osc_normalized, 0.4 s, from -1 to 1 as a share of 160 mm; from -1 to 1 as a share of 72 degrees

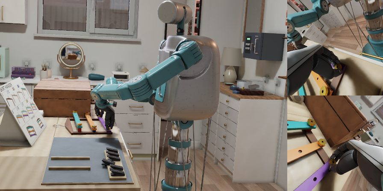R 424 -297 36, 0 0 -100, 41 -91 0, 16, tips 15 31 124, 24 61 125, 7 63 125. L 394 21 38, 0 0 -100, 43 90 0, 15, tips 16 -30 124, 25 -60 125, 6 -62 125. Base. Camera 559 2048 530, -16 -97 -15, -99 16 5

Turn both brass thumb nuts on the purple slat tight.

[0.001, -0.002, 0.001, 0.002, 0.000, -0.031, 0.98, 0.000, 0.000, 0.000, 0.000, 0.000, 0.000, 0.000, 0.000, 0.000, -0.003, 0.002, -0.001, -0.003, -0.003, -0.035, 0.98, 0.000, 0.000, 0.000, 0.000, 0.000, 0.000, 0.000, 0.000, 0.000, 0.000, 0.000, 0.000]
